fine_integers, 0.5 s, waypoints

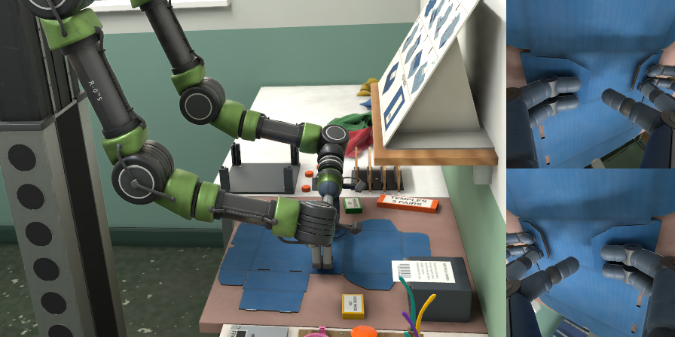R 514 -41 19, 2 47 -88, -3 -88 -48, 23, tips 0 -21 130, 12 19 130, -12 19 130. L 519 48 19, -1 -47 -88, -4 -88 47, 22, tips 0 21 129, 12 -18 130, -12 -19 130. Base. Camera 599 -1331 776, -17 91 -39, 99 15 -7
51446,-4099,1926,-26460,475,-173,2299,0,-2112,12973,1152,1883,12976,-1152,1911,12965,51861,4806,1911,26487,-526,-76,2235,0,2061,12896,1152,-1828,12984,-1151,-1939,12986,0,0,0

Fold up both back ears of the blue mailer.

48750,-5545,7000,-27157,380,-1053,2457,0,-2212,13091,1152,2109,13152,-1152,2007,13109,49298,6505,6968,27137,-762,807,2488,0,2082,12905,1152,-2032,13154,-1151,-2110,13213,-7,9,-1
